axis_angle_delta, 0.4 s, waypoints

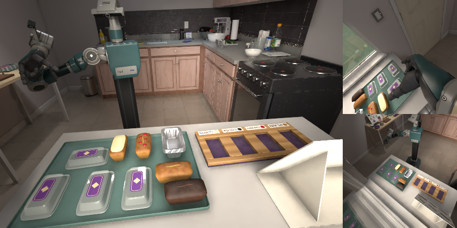R 474 -336 331, 72 48 -51, 43 -88 -21, 72, tips 15 -12 123, 15 105 124, 6 44 75, -10 40 67, -21 39 60. Base. Camera 1278 -65 516, -83 27 -49, 32 95 -4

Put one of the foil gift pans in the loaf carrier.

position: 6.2 7.1 -5.7; rotation: -0.16 0.13 0.98 26.6; thumb: 0.0 0.0 0.0; index: 0.0 0.0 0.1; middle: 0.0 0.0 0.0; ring: 0.0 0.0 0.0; little: 0.0 0.0 0.0
base: 0.0 0.0 0.0
